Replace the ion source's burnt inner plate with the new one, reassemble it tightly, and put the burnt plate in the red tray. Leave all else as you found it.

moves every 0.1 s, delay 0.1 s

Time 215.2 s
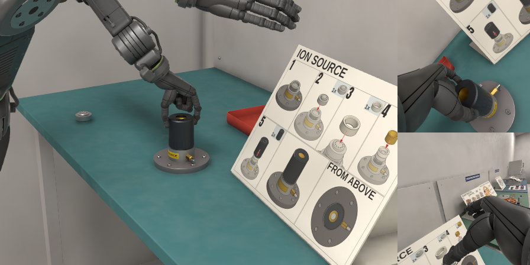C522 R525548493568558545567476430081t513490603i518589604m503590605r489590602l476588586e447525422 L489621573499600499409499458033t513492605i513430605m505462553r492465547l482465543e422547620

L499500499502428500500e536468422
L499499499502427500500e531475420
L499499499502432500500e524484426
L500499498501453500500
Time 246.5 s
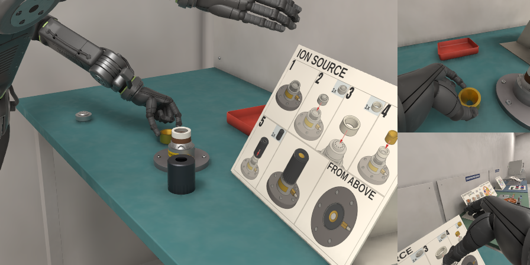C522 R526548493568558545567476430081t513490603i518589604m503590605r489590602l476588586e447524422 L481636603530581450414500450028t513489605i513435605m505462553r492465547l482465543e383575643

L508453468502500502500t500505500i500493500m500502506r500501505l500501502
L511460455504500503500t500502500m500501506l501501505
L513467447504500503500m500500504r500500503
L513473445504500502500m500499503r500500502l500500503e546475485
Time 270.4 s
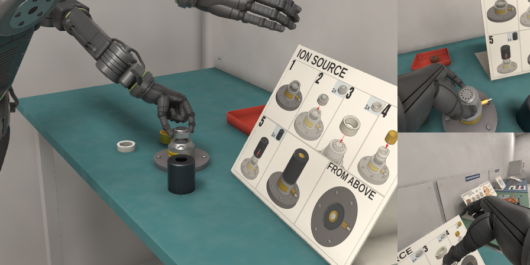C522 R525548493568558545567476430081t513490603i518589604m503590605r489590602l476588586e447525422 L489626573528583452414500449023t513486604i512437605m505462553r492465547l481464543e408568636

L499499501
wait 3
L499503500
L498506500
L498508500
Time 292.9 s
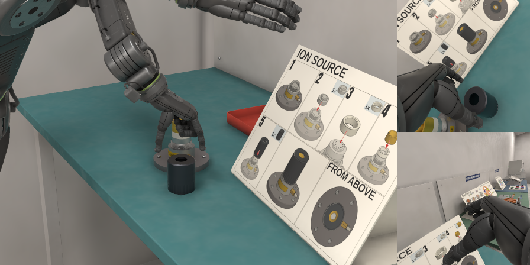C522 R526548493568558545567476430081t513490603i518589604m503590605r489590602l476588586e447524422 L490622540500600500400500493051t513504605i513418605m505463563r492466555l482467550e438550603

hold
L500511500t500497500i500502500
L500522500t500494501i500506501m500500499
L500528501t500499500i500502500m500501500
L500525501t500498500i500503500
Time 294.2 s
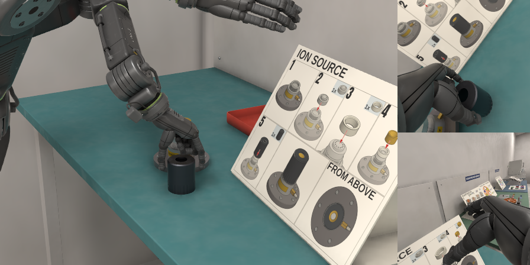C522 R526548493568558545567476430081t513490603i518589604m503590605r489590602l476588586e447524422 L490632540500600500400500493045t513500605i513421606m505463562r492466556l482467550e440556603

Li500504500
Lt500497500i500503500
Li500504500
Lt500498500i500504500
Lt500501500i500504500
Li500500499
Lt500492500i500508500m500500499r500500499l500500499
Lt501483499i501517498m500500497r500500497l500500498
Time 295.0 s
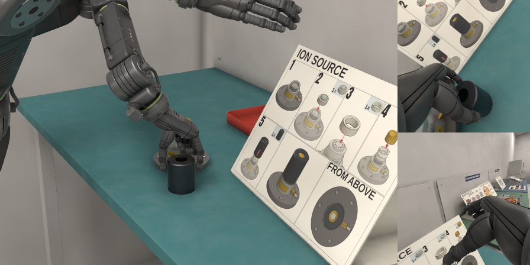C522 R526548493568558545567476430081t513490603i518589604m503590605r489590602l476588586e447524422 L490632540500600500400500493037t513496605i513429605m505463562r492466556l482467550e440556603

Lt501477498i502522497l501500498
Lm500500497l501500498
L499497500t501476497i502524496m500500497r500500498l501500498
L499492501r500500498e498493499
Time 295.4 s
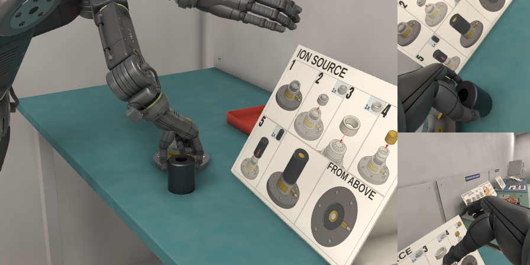C522 R526548493568558545567476430081t513490603i518589604m503590605r489590602l476588586e447524422 L490632540500600500400500493034t513494605i513431605m505463559r492466553l483467548e440556603

L499484501m500500497r500500498l500500498e496488499
L498477500i502523495r500500498l500500498
L498477500
L498484500m500500498r500500498l500499498
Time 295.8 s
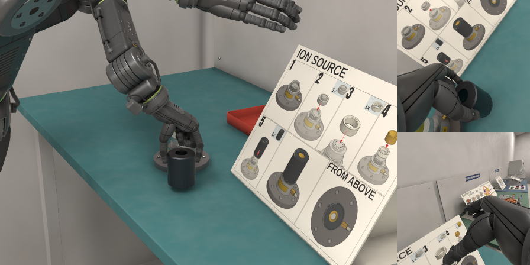C522 R526548493568558545567476430081t513490603i518589604m503590605r489590602l476588586e447525422 L490627540500600500400500493034t513494605i513431606m505463555r492467550l482467545e439553603

L499490500
hold
Lm500499499r500499499l500499499
hold
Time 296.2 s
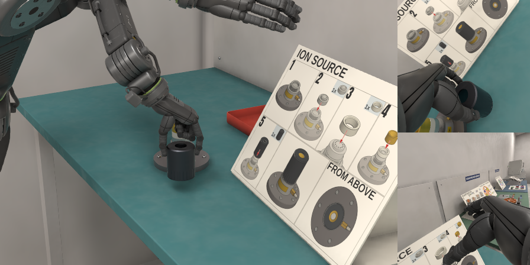C522 R526548493568558545567476430081t513490603i518589604m503590605r489590602l476588586e447525422 L490624540500600500400500493034t513494605i513432605m505463554r492467549l482466544e438551603

L499496501
L499483501
L499468502500499500500r500499499
L498458506500496500500e487477503
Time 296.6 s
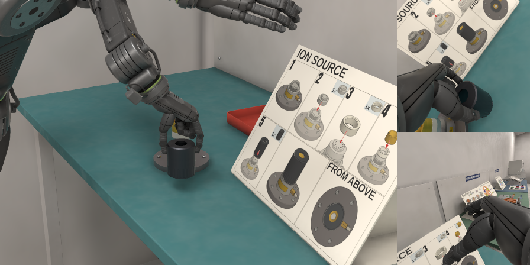C522 R526548493568558545567476430081t513490603i518589604m503590605r489590602l476588586e447525422 L490622540500600500400500493034t513494605i513432605m505462553r492466548l482465543e438550603

L498457512500492500500e485476504
L498464517500486500500e486478502
L498472521500481500500e488478498
L498479524500478500500e488475494
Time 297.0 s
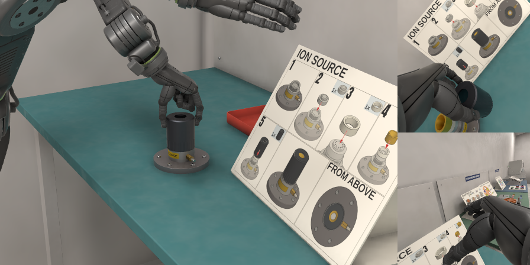C522 R526548493568558545567476430081t513490603i518589604m503590605r489590602l476588586e447524422 L490609544500600500402500482034t513494605i513432605m505462553r492465547l482465543e433543604

L498482526501477500500e487472491
L498483527501477500500e486472488
L498483527501477500500e486473487
L498483527501477500500e486474486
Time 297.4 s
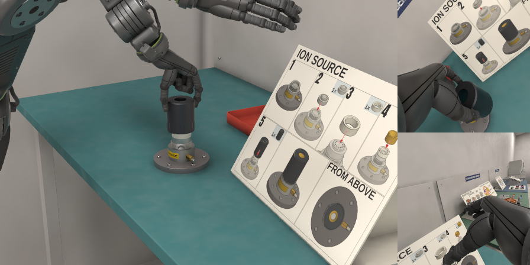C522 R526548493568558545567476430081t513490603i518589604m503590605r489590602l476588586e447524422 L490603552500600500410500457034t513494605i513432605m505462553r492465547l482465543e429534602

L498483527501477500500e486476485
L498483527501477500500e487478485
L498483527500477500500e489483489
L498483526500477500500
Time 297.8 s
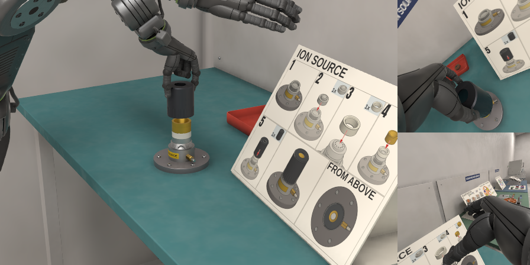C522 R526548493568558545567476430081t513490603i518589604m503590605r489590602l476588586e447525422 L490598561500600500425500434034t513494605i513432605m505462553r492465547l482465543e424526598

L498485525501477500500
L498492523501479500500e499495492
L498499520501482500500e501497492
L498511515501488500500e505501494
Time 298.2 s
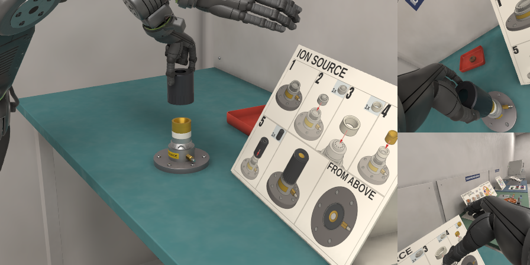C522 R526548493568558545567476430081t513490603i518589604m503590605r489590602l476588586e447524422 L490595570499600500444500417034t513494605i513432605m505462553r492465547l482465543e422523596

L498520509e509506498
L498527505500498500500e511510499
L499526502e511510499
L498518501
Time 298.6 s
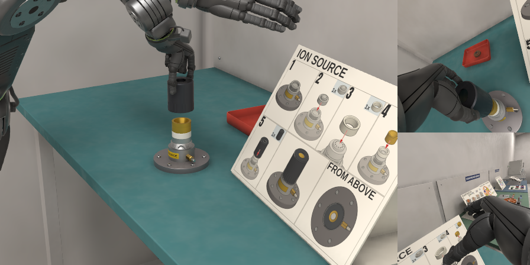C522 R526548493568558545567476430081t513490603i518589604m503590605r489590602l476588586e447525422 L490603573499600501451500413034t513494605i513432605m505462553r492465547l482465543e425525594

hold
hold
hold
hold
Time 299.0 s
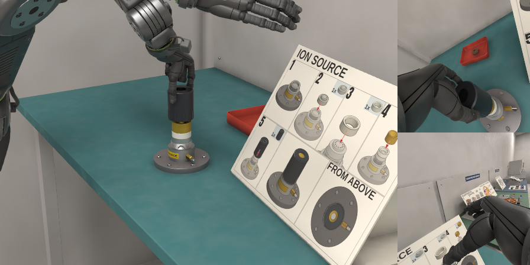C522 R526548493568558545567476430081t513490603i518589604m503590605r489590602l476588586e447524422 L490605573499600501451500413034t513494605i513432605m505462553r492465547l482465543e426525594

L499499501
L499503501
L499509501
L499516501
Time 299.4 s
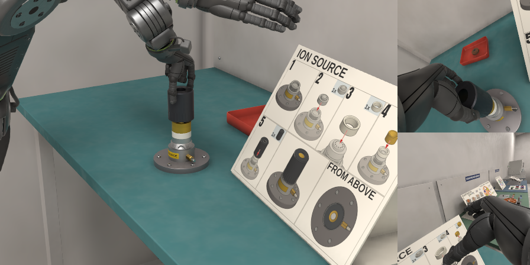C522 R526548493568558545567476430081t513490603i518589604m503590605r489590602l476588586e447524422 L490606573499600501451500413034t513494605i513432605m505462553r492465547l482465543e426526594

L499521500
L499523500
L498523500
L498520501
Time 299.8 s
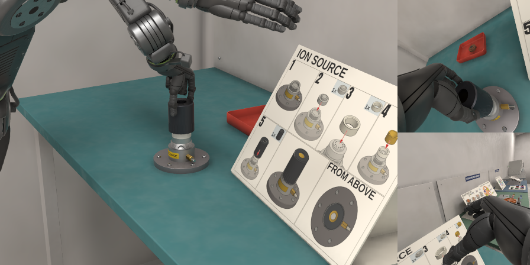C522 R526548493568558545567476430081t513490603i518589604m503590605r489590602l476588586e447524422 L490613573499600501450500413034t513494605i513432605m505462553r492465547l482465543e429529594

L498515501
L499511500e506505496
L499509500
L498507500
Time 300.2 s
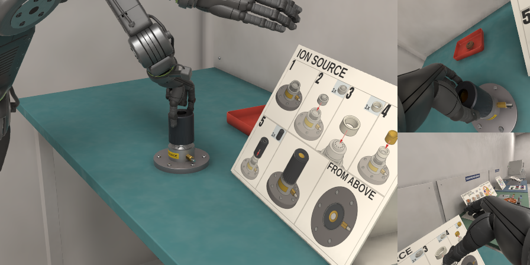C522 R526548493568558545567476430081t513490603i518589604m503590605r489590602l476588586e447524422 L490619573499600501451500413034t513494605i513432605m505462553r492465547l482465543e431532594

hold
hold
hold
L499500501500522500500e493513530
L499500500500545500500t500476496r499499500e483521553
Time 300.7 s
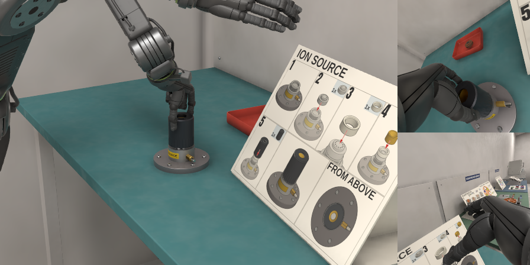C522 R526548493568558545567476430081t513490603i518589604m503590605r489590602l476588586e447524422 L490621573499600501451500413034t513494605i513432605m505462553r492465547l482465543e432532593

L498500501500562500500e473528569
L498499501499568499500e467531567
L497500501500569499500e464531560
L497500501500569499500e465533551
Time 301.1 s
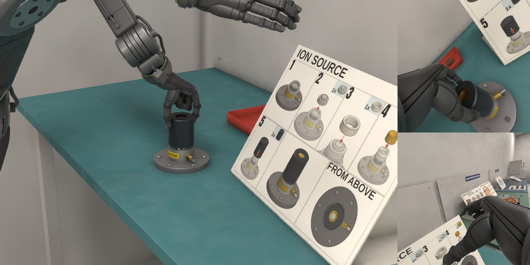C522 R525548493568558545567476430081t513490603i518589604m503590605r489590602l476588586e447524422 L490621573499600501411499455034t513494605i513432605m505462553r491464547l482465543e425539612

L497500501500566499500
L498499502499561499500e480524526
L499499501499558499500t498478497e488537524
L500499501498557499500e496554522
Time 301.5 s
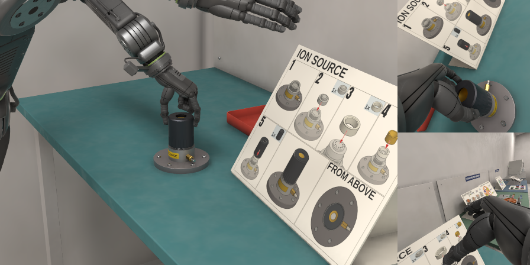C522 R526548493568558545567476430081t513490603i518589604m503590605r489590602l476588586e447524422 L489621572499600502405498530033t514492605i512430605m505462553r491464547l482465543e415548625

L499499502498559499500
L499500502498563500500
L499500502498567500500
L499499501498569500500e536525478
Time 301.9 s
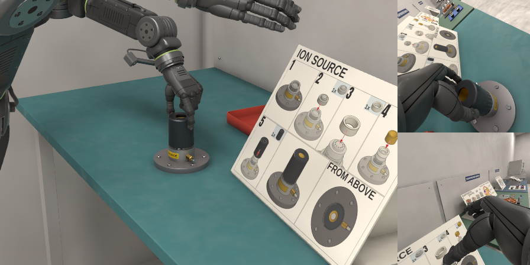C522 R525548493568558545567476430081t513490603i518589604m503590605r489590602l476588586e447524422 L489621573500600502444499583033t514492605i513430605m505462553r491464547l482465543e416565631

L499499500498565500500e539512471
L499499500498546500500
hold
hold
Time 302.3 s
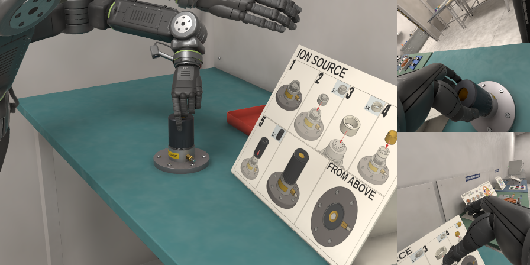C522 R526548493568558545567476430081t513490603i518589604m503590605r489590602l476588586e447525422 L489621573501600500512500599033t513492605i513429605m505462553r491464547l482465543e426571624

hold
hold
Lt499481497i503524496
L499500500500499500500t499491499i501512499
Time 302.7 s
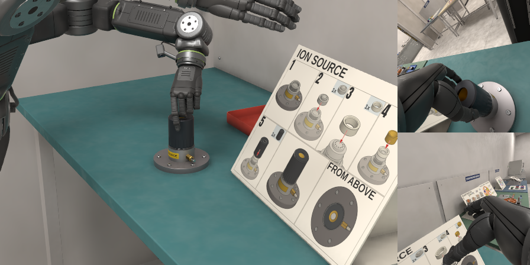C522 R525548493568558545567476430081t513490603i518589604m503590605r489590602l476588586e447525422 L489621573501600499519501598033t513492605i513429605m505462553r491464547l482465543e428571622

L499500500500497500500t501500500i499500500
L499500501500492500500t500501500i499499500
L499500501500484500500t500501500i500498500e490494508
L499500500500467500500t500501500i500498500
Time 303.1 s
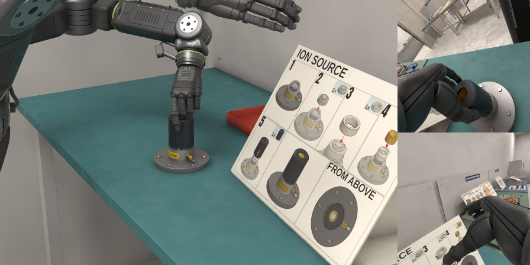C522 R526548493568558545567476430081t513490603i518589604m503590605r489590602l476588586e447525422 L489621573501600499516500599036t513494604i513428605m505462553r491464547l482465543e427571623

L499500500501450500500t500503500i500497500
L498499500500438500500t500504500i500497500m500501504r500501503l500501503e466473520
L498498500500434499500t500503500i500499500m500500505
L498497499499437498500t500501500m500500505r501503504l501502503
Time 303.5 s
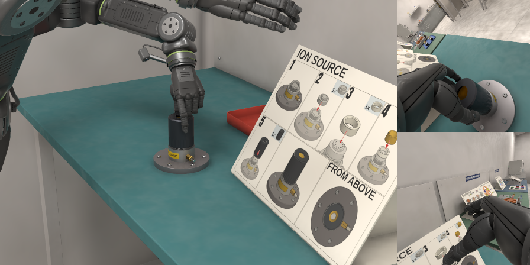C522 R526548493568558545567476430081t513490603i518589604m503590605r489590602l476588586e447524422 L490622573500600502468498595040t513496604i513424605m505463554r491464548l482466544e419566629

L498497498498443498500m500500505r500501504l501501503
L498498498499446499500m500501504r500500504l501501503e497465489
L498499499499444499500l500500502e505484490
L499499499500440499500r500500502
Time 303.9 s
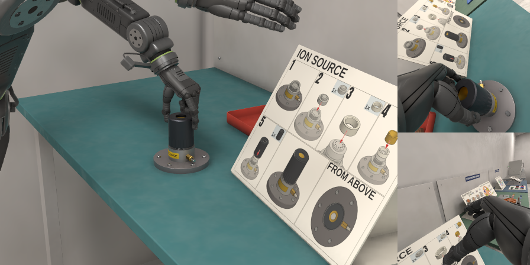C522 R525548493568558545567476430081t513490603i518589604m503590605r489590602l476588586e447524422 L489621573499600501415499552041t513497604i513424605m505463561r492466553l482467548e414551627

L501498500500435498500m500500501l500500501
L501497500501433498500e533493471
L501498499501431498500e538483458
L500499499502431499500e540468439
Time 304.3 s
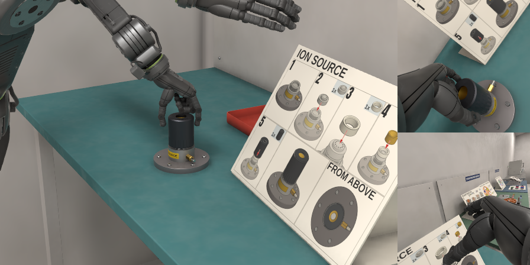C522 R525548493568558545567476430081t513490603i518589604m503590605r489590602l476588586e447524422 L489621573498600500402498483041t513497604i513424605m505464562r492466555l482467550e420549622

L499499499502431499500e537465429
L499498500502430500500e532467423
L498498500502430500500e528477424
L499498500502435500500e523487433
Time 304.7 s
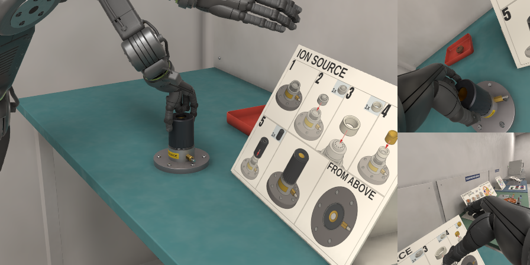C522 R526548493568558545567476430081t513490603i518589604m503590605r489590602l476588586e447524422 L489622573499600499444499417041t513497604i513424605m505464562r492466555l482468550e432539602

L499498499501455500500
L499498499
hold
hold
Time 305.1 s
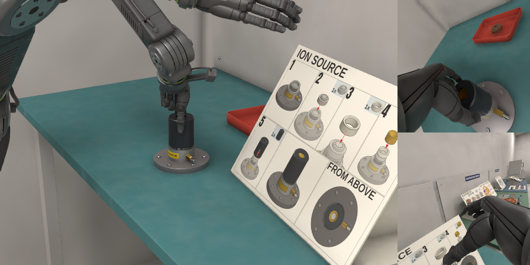C522 R526548493568558545567476430081t513490603i518589604m503590605r489590602l476588586e447524422 L490621573500600500499500400041t513497604i513424605m505464562r492466555l482468550e438535586

hold
hold
hold
Lt500497500i500504500
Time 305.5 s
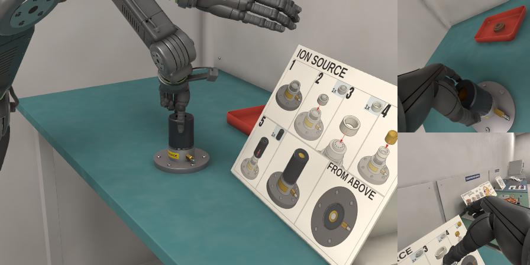C522 R526548493568558545567476430081t513490603i518589604m503590605r489590602l476588586e447524422 L489621573499600500500500400041t513497604i513424605m505464562r492466555l482468550e438536585

Lt500495500i500506500
Li500506500
Lt500496500i500501500
Lt500496500
Lt500496500i500507500
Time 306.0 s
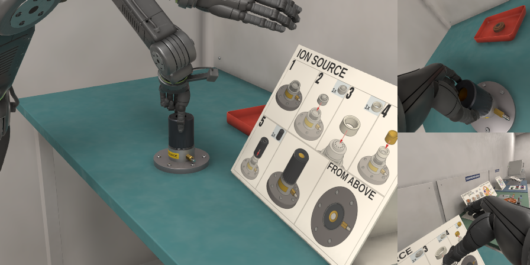C522 R526548493568558545567476430081t513490603i518589604m503590605r489590602l476588586e447524422 L489621573499600500500500400035t513493604i513428605m505464562r492466555l482468550e438536585

Lt501488499i501516499m500500498r500500498l500499498
Lt501480498i502524497m500500497l501500498
L498499501500505500500r500500497l501499498
L499499501500525500500t501478497i502524496m500500497l501499498e491491507
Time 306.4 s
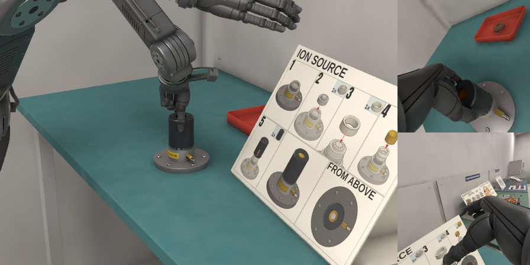C522 R526548493568558545567476430081t513490603i518589604m503590605r489590602l476588586e447524422 L489621573499600500500500400032t513492605i513430605m505463560r492466553l482467548e438536585

L499500500500547500500i502523496r500500498e483488522
L498500500500563500500m500500497r500500498l500500498e478499547
L498500500500570500500e474508562
L498500500500572500500m500500497r500500498l500500498e470524575
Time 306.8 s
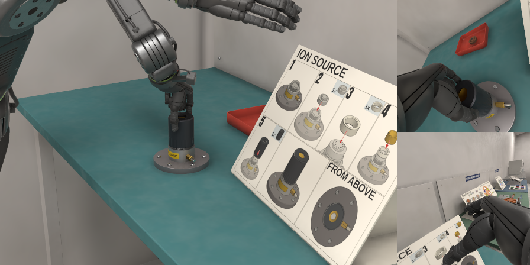C522 R525548493568558545567476430081t513490603i518589604m503590605r489590602l476588586e447524422 L489621573499600501450500414032t513492605i512430605m505463557r492466551l482466546e434533592

L498499500499572499500e465532574
L498499500499572499500m500500498r500499498l500499498e462538570
L498499501499570499500
L498500501500566499500
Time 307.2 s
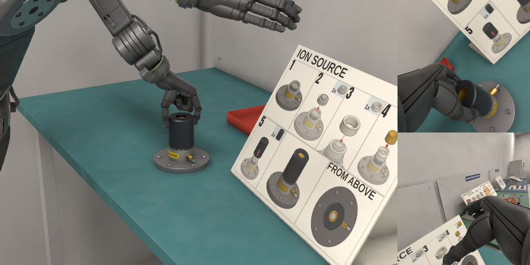C522 R526548493567558545567476430081t513490603i518589604m503590605r489590602l476588586e447525422 L489621572499600501402499480032t513492605i512430605m505463554r492466549l482466544e423541615

L498500501499561499500m500499499r500499499l500499499e479517525
L499500501499557499500e486531524
L500500502499555499500
L500500502499555499500
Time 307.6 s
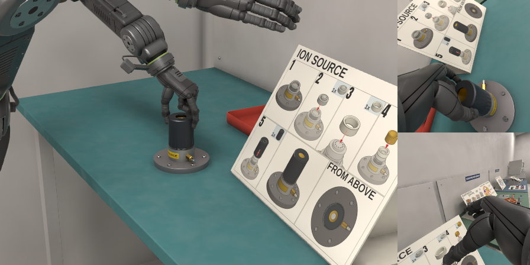C522 R526548493568558545567476430081t513490603i518589604m503590605r489590602l476588586e447524422 L489621572500600502413499549033t513491605i512430605m505463553r492465548l482465543e415549626

L500500502498560500500
L499500501498566501500t499479496r500499499
L499500501498570501500
L499500500498570501500t497480497e541524472
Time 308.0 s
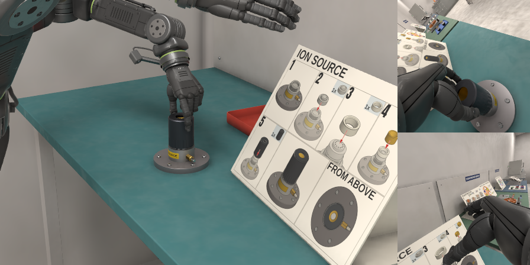C522 R525548493568558545567476430081t513490603i518589604m503590605r489590602l476588586e447524422 L489621573501600502465498593032t515491605i512429605m505462553r492464547l482465542e417565630

L499499500498552501500
L499499500498529501500
hold
hold
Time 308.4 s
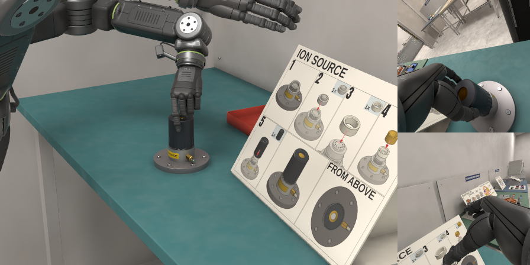C522 R526548493568558545567476430081t513490603i518589604m503590605r489590602l476588586e447524422 L489621573501600499519500598032t513491605i512429605m505462553r492464547l482465542e427571623

L499499500
hold
Lt499488499i501514499
L499499500500498500500t500499500i500501500
L499499500500495500500t500501500i500499500
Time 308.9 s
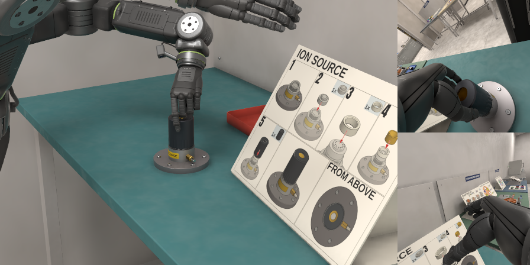C522 R525548493568558545567476430081t513490603i518589604m503590605r489590602l476588586e447524422 L489621573501600499520500598033t513492605i512429605m505462553r492464547l482465542e428571622

L499499500500489500500t500501500i500498500
L499500500500478500500t500501500i500498500e486493511
L499500500500460500500t500502500i500498500
L498500501500444500500t500505500i500496500m500501503r500501501l500501501e468478521
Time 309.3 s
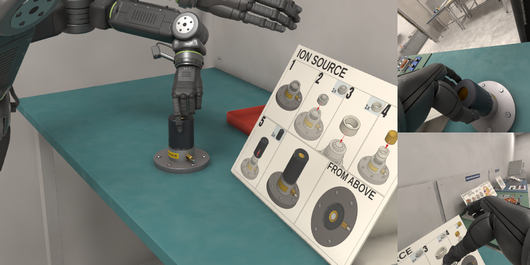C522 R526548493568558545567476430081t513490603i518589604m503590605r489590602l476588586e447524422 L489621573501600500503500600037t513494605i512426605m505462553r492464547l482465542e426571624

L498499501500435500500t500504500i500498500m500501506r500502505l500502504
L498498500499434499500t500502500m500501506r500501504l500501503
L498498498499438499500m500500505r500501503l501501505e485445493
L498498498499443499500m500500504r500501504e494450486
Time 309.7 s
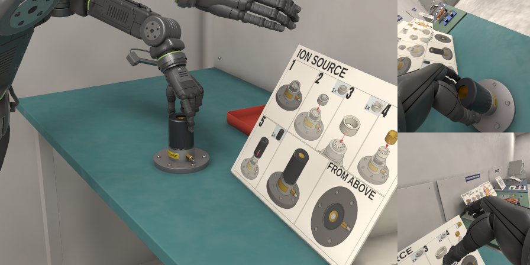C522 R525548493568558545567476430081t513490603i518589604m503590605r489590602l476588586e447524422 L489622573500600502436498577041t512498605i512424605m505464559r492465551l482466546e416561630

L498498498499444499500r500501504e501471488
L499498499499442499500
L500498500500437498500l500500501
L501498500501434498500
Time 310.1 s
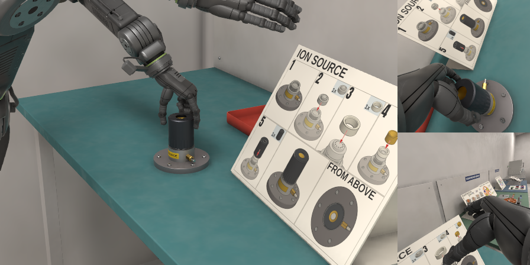C522 R526548493568558545567476430081t513490603i518589604m503590605r489590602l476588586e447524422 L489622573498600501402498521041t513497605i512424605m505464562r492467555l482467549e415549626

L501498499501431498500e536490465
L501498499502431498500r500500501e540476448
L500498499502430499500e539464431
L499498500502430500500e535466425
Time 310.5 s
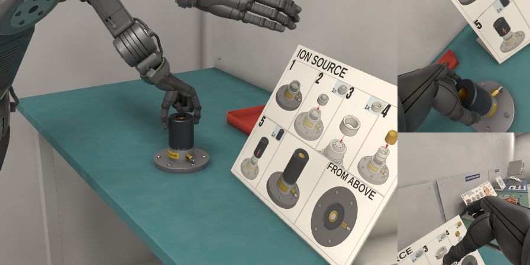C522 R526548493568558545567476430081t513490603i518589604m503590605r489590602l476588586e447524422 L489622573499600499416498446041t513497605i512424605m505464562r492467555l482467550e425546616

L499498500502430500500e530475425
L499498501502431500500e526484427
L499498500502445500500e519493443
L499498499502466500500
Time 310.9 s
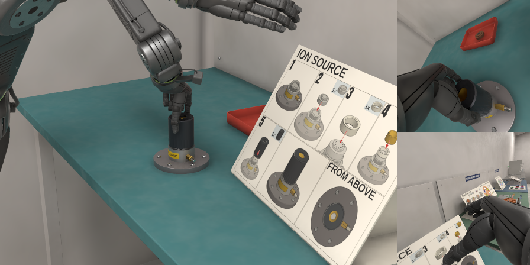C522 R526548493568558545567476430081t513490603i518589604m503590605r489590602l476588586e447524422 L489622573499600499480499402041t513497605i512424605m505464562r492467556l482467550e435536593

hold
hold
hold
hold
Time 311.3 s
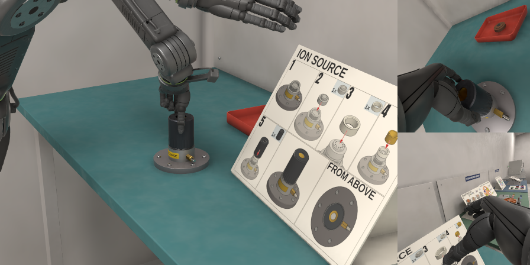C522 R526548493568558545567476430081t513490603i518589604m503590605r489590602l476588586e447524422 L489621573499600501501501400041t513497605i512424605m505464562r492467556l482467550e438535584

L499499500t500498500i500504500
Lt500496500i500505500
Li500505500
Lt500497500i500501500
Lt500497500
